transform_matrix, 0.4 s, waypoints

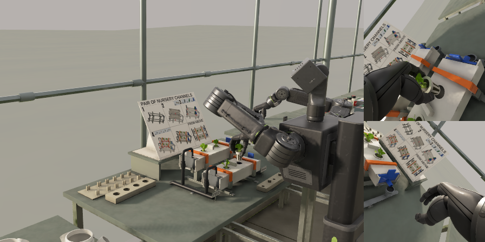R 523 -378 1055, 13 5 -99, 93 34 14, 27, tips 12 19 104, 20 59 106, 6 60 106, -8 34 56, -18 33 50. L 437 -91 966, 10 5 -99, -94 33 -8, 31, tips 13 -18 105, 18 -62 106, 4 -60 105, -10 -55 102, -23 -57 92. Base. Camera -517 1382 1545, 65 -72 -24, -74 -67 2
right matrix: -0.346 0.930 0.126 0.523 0.938 0.343 0.052 -0.378 0.005 0.136 -0.991 1.055; gripper: 0.027; thumb: 0.012 0.019 0.104; index: 0.020 0.059 0.106; middle: 0.006 0.060 0.106; ring: -0.008 0.034 0.056; little: -0.018 0.033 0.050
left matrix: -0.328 -0.939 0.103 0.437 -0.941 0.334 0.048 -0.091 -0.080 -0.081 -0.994 0.966; gripper: 0.031; thumb: 0.013 -0.018 0.105; index: 0.018 -0.062 0.106; middle: 0.004 -0.060 0.105; ring: -0.010 -0.055 0.102; little: -0.023 -0.057 0.092
base: 0.000 0.000 0.000

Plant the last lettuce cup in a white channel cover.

right matrix: -0.346 0.930 0.126 0.523 0.938 0.342 0.052 -0.378 0.005 0.136 -0.991 1.055; gripper: 0.028; thumb: 0.012 0.020 0.104; middle: 0.006 0.059 0.106; ring: -0.008 0.034 0.055
left matrix: -0.328 -0.939 0.103 0.440 -0.941 0.334 0.048 -0.091 -0.079 -0.081 -0.994 0.949; gripper: 0.027; thumb: 0.013 -0.021 0.104; index: 0.018 -0.059 0.105; little: -0.023 -0.058 0.092
